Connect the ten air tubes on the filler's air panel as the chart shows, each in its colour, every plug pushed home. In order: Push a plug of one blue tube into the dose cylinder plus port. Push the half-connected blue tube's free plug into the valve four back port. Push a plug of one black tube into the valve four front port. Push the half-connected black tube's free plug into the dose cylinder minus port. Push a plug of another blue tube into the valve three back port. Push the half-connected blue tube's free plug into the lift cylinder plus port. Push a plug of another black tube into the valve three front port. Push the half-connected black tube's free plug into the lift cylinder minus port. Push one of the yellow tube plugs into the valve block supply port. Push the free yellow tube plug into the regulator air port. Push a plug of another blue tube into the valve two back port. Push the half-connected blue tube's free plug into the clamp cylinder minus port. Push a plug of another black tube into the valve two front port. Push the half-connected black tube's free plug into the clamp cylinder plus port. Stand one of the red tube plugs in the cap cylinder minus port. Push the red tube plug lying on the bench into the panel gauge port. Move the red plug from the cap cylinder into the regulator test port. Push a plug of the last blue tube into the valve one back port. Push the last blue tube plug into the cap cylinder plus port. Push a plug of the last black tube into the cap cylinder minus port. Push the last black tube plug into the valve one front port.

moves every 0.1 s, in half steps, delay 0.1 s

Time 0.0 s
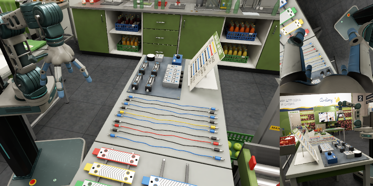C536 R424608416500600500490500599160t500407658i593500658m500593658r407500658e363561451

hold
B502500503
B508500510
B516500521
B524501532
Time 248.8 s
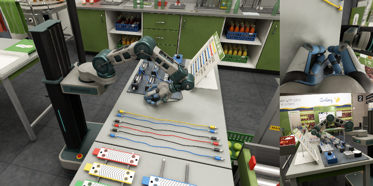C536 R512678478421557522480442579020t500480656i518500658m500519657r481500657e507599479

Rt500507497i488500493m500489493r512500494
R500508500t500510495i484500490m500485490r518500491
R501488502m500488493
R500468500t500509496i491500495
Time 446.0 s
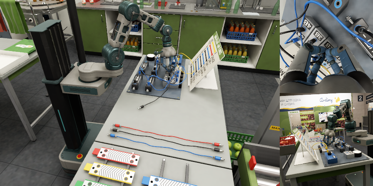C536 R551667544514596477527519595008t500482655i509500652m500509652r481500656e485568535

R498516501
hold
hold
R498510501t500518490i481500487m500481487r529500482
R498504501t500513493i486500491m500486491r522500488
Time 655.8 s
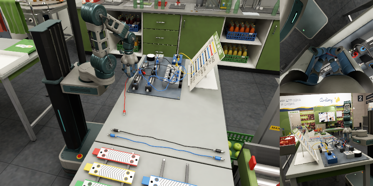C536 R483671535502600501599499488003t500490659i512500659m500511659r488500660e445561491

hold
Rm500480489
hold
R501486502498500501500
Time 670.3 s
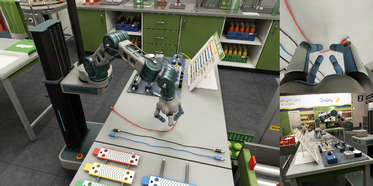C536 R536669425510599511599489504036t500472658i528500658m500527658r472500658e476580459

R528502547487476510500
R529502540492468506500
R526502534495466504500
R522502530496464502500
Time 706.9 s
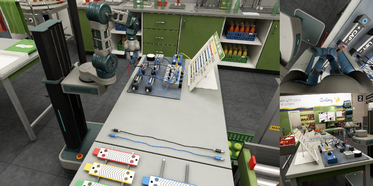C536 R485653550497600499592503461002t500490658i510500660m500511661r491500659e448561495

R478490486
hold
hold
hold
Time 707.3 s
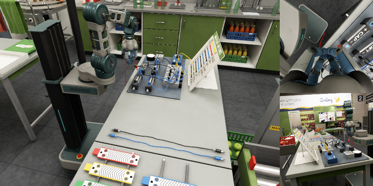C536 R481652548495600498593504464002t500490658i510500659m500511661r490500660e447561494

hold
R503500501
hold
hold
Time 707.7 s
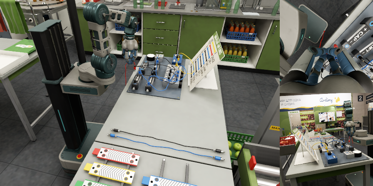C536 R482652548495600498593504464002t500490658i510500659m500511661r490500660e447561494

hold
R500500500
hold
hold
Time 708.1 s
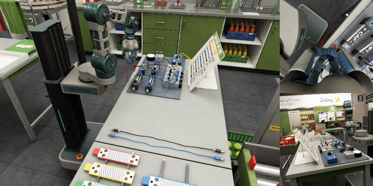C536 R482652548495600498593504464002t500490658i510500659m500511661r490500660e448561494

hold
hold
hold
hold
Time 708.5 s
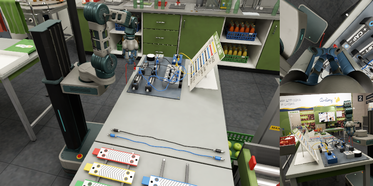C536 R482652548495600498593504464002t500490658i510500659m500511661r490500660e448561494

hold
hold
hold
hold
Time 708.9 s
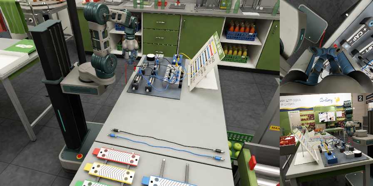C536 R482652548495600498593504464002t500490658i510500659m500511661r490500660e448561494

hold
hold
hold
hold
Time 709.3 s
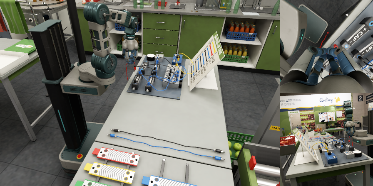C536 R482652548495600498593504464002t500490658i510500659m500511661r490500660e448561494

hold
hold
hold
hold
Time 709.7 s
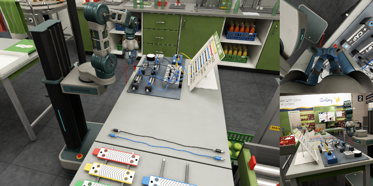C536 R482652548495600498593504464002t500490658i510500659m500511661r490500660e447561494

hold
hold
hold
hold
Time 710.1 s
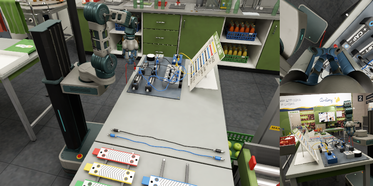C536 R482652548495600498593504464002t500490658i510500659m500511661r490500660e447561494

hold
hold
hold
hold
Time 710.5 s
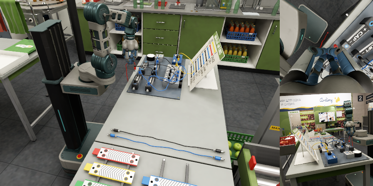C536 R482652548495600498593504464002t500490658i510500659m500511661r490500660e447561494

hold
hold
hold
hold
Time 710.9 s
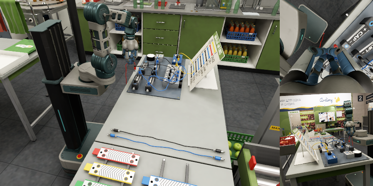C536 R482652548495600498593504464002t500490658i510500659m500511661r490500660e448561494

hold
hold
hold
hold
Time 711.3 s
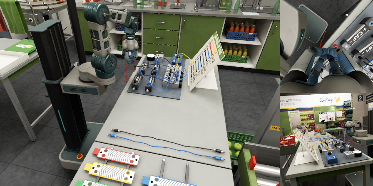C536 R482652548495600498593504464002t500490658i510500659m500511661r490500660e448561494

hold
hold
hold
hold
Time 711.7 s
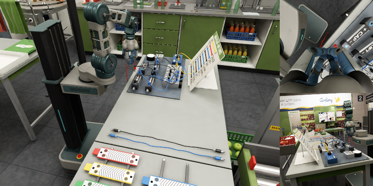C536 R482652548495600498593504464002t500490658i510500659m500511661r490500660e447561494

hold
hold
hold
hold
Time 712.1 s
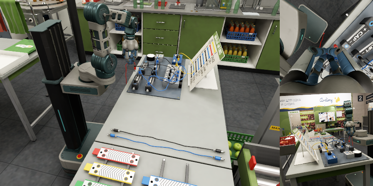C536 R482652548495600498593504464002t500490658i510500659m500511661r490500660e447561494

hold
hold
hold
hold
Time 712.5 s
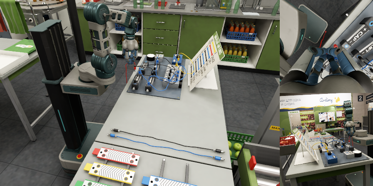C536 R482652548495600498593504464002t500490658i510500659m500511661r490500660e448561494

hold
hold
hold
hold
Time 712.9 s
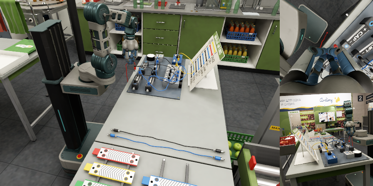C536 R482652548495600498593504464002t500490658i510500659m500511661r490500660e448561494

hold
hold
hold
hold
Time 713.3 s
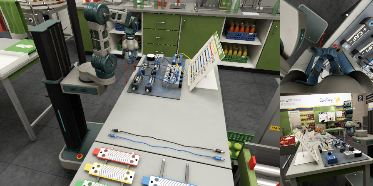C536 R482652548495600498593504464002t500490658i510500659m500511661r490500660e448561494

hold
hold
hold
hold
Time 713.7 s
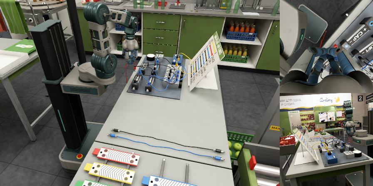C536 R482652548495600498593504464002t500490658i510500659m500511661r490500660e448561494

hold
hold
hold
hold
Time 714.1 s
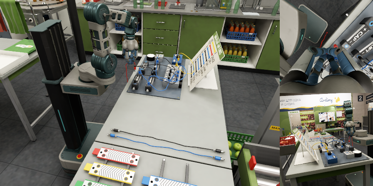C536 R482652548495600498593504464002t500490658i510500659m500511661r490500660e447561494

hold
hold
hold
hold
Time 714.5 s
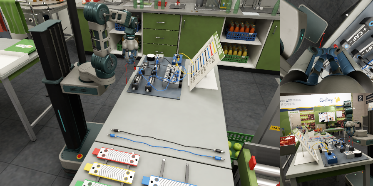C536 R482652548495600498593504464002t500490658i510500659m500511661r490500660e447561494

hold
hold
hold
hold
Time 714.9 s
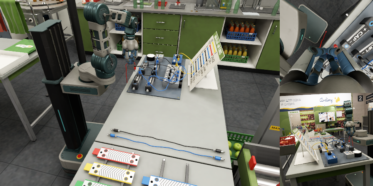C536 R482652548495600498593504464002t500490658i510500659m500511661r490500660e447561494

hold
hold
hold
hold
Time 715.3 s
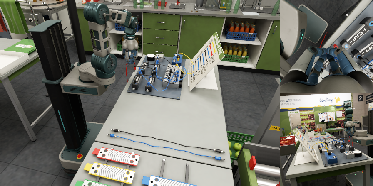C536 R482652548495600498593504464002t500490658i510500659m500511661r490500660e447561494

hold
hold
hold
hold
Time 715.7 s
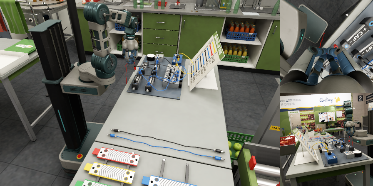C536 R482652548495600498593504464002t500490658i510500659m500511661r490500660e447561494

hold
hold
hold
hold
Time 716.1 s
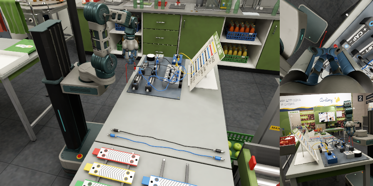C536 R482652548495600498593504464002t500490658i510500659m500511661r490500660e447561494

hold
R494482496500498496500
R487464486503496492500
R482456464502494495500
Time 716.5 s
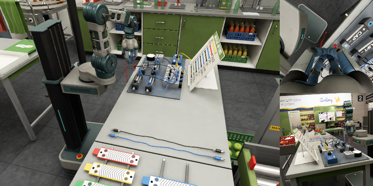C536 R481649547498600499594502466002t500490658i510500659m500511661r490500660e445561490

R481460443501490497500
R485472428499488503500
R487484418496490506500
R489492417496494506500
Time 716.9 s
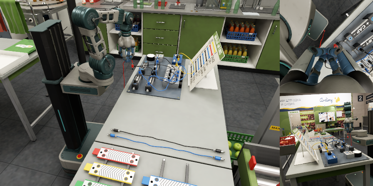C536 R478642533498600499596502473002t500490658i510500659m500511661r490500660e434563479

R491496416495496504500
R490496415
R490496415
R490498415
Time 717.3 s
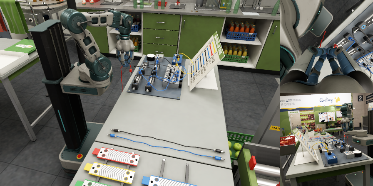C536 R476641514496600498597503474002t500490658i510500659m500511661r490500660e420565475

R490498415
R490498415
R488498415
R486498414499502498500
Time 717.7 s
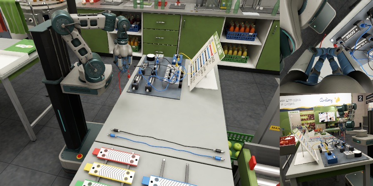C536 R474641496496600498597504474002t500490658i510500659m500511661r490500660e408566477

R486498414499506498500
R484498415500510496500
R484500415502512495500
R484498415501514493500e485488531
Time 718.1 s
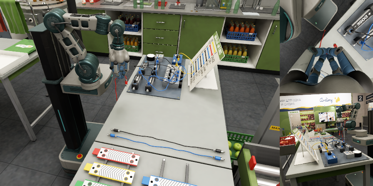C536 R470641478498600500595502468002t500490658i510500659m500511661r490500660e401566486

R486498414501518493500
R486498414500520491500
R490496415500520491500
R495494415500522491500
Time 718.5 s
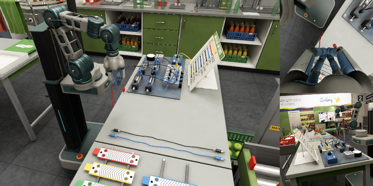C536 R468640459504600502590497456002t500490658i510500659m500511661r490500660e402563490

R498492413500524491500
R504490415500526491500
R515488421500528491500
R538486439499528487500
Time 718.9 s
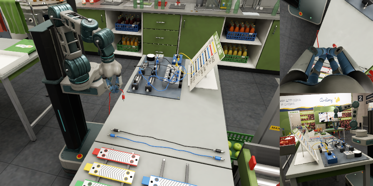C536 R469638441511599502579493439002t500490658i510500659m500511661r490500660e409561487

R562486457498524486500
R575486471499520487500
R580486477499514487500
R582488478499510487500
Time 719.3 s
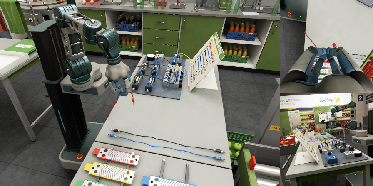C536 R484635434520598500568486428002t500490658i510500659m500511661r490500660e418561481

R582490478500508489500
R582494478500508489500e546506466
R583498480498506490500e545508469
R581500481498504490500
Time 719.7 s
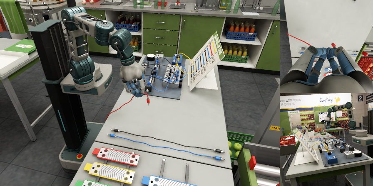C536 R502634430527596498563481425002t500490658i510500659m500511661r490500660e429562474

R585500484498502490500
R585502488499504492500
R584502491499504492500
R584504493499502492500
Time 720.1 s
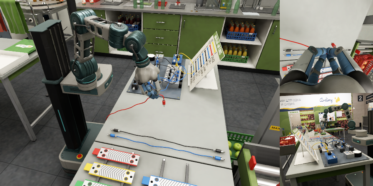C536 R521634427532595497560477423002t500490658i510500659m500511661r490500660e441564469

R584506491499502492500
R584506493499502492500
R584508493497500493500
R583514494497500493500
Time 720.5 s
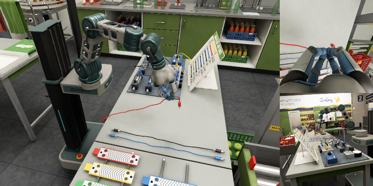C536 R539636425537593496558474423002t500490658i510500659m500511661r490500660e455569465

R583520494499500492500
R581524494499500492500
R579530495499500494500
R577536496498500495500
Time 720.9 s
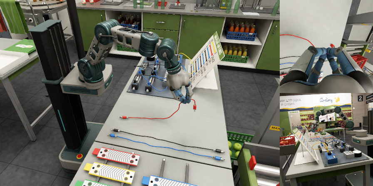C536 R557641425541591496557471423002t500490658i510500659m500511661r490500660e468575462

R575540495498502495500
R573540496498502495500
R571542497498500495500e553550487
R566546497e552554488
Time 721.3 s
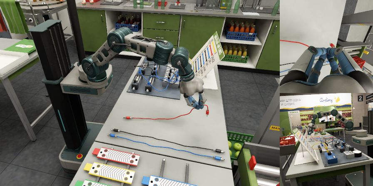C536 R573650424543590495556469423002t500490658i510500659m500511661r490500660e481585460

R557546496500500496500e548548494
R545538497e539538498
R532528499e526530499
R514514498
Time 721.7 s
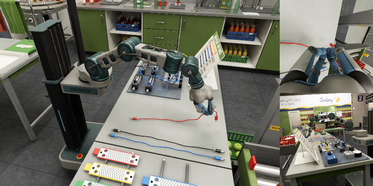C536 R583658424545589496556468423002t500490658i510500659m500511661r490500660e490594459

hold
R500500500
hold
hold
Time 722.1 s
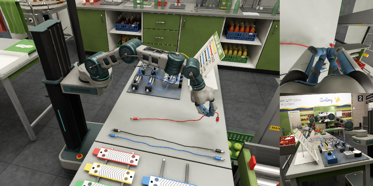C536 R584659423545589495555468423002t500490658i510500659m500511661r490500660e491595459

hold
hold
hold
R495516502
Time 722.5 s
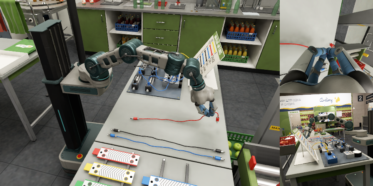C536 R583659424545589495555468423002t500490658i510500659m500511661r490500660e491595459

R489532505499500503500
R483540506
R479542507502500504500
R473542508502500504500
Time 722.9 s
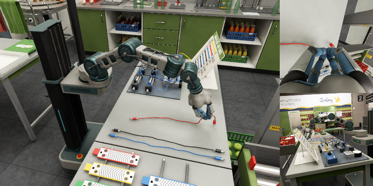C536 R580667425543590495556469423002t500490658i510500659m500511661r490500660e489594459

R468540508500500504500
R467538510501500506500
R469536509501500506500
R475530507501500506500
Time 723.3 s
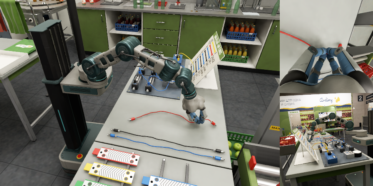C536 R573675426540592496557471423002t500490658i510500659m500511661r490500660e486592459

R478520505501500506500r520500488
R488510503t500506495i489500492m500485490r512500491
R496504502t500495498i503500496m500502495r497500496
Rt500487500i513500499m500512497r486500499
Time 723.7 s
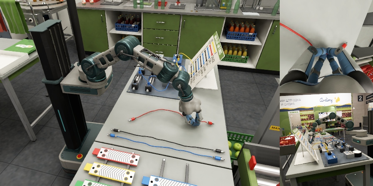C536 R570678427537593496558473423003t500489657i510500658m500511660r490500658e486591459

Rt500486501i515500500m500514498r486500499
Rt500487502i514500501m500514499r487500500
Rt500495500i506500500m500506499r494500499
Rt500499500i501500500m500501500r499500500
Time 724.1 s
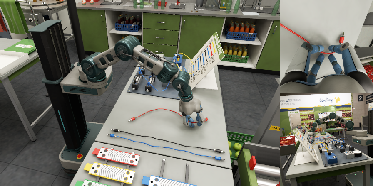C536 R570678427537593496558473423032t500475658i525500658m500525657r475500658e486591459

Rt500501500
hold
Rt500501500
hold
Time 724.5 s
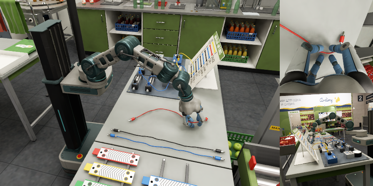C536 R570678427537593496558473423030t500476658i524500657m500524657r476500658e486591459

hold
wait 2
R497500499
hold
R497498499
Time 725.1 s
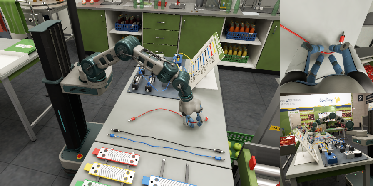C536 R570678427537593496558473423029t500476658i524500657m500524657r476500658e486591459

hold
hold
hold
R503486497499500494500t500497500i503500500m500503500r497500500
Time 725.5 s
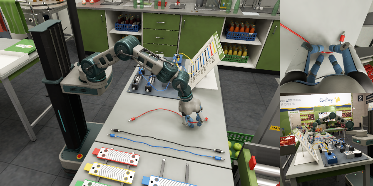C536 R570678427537593496558473423029t500476658i524500657m500524657r476500658e486591459

R506470493500498485500
R508466490499496474500
R512468484498496466500e455488483
R518470477496496462500e457498478
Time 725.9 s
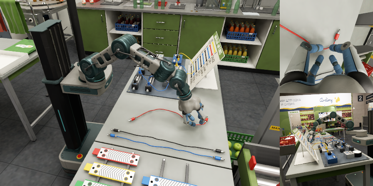C536 R572672425550587496555465424035t500473658i527500658m500527657r473500658e479588457

R523468472497496460500
R528468470498496461500
R533468466497496464500
R531472466497496469500
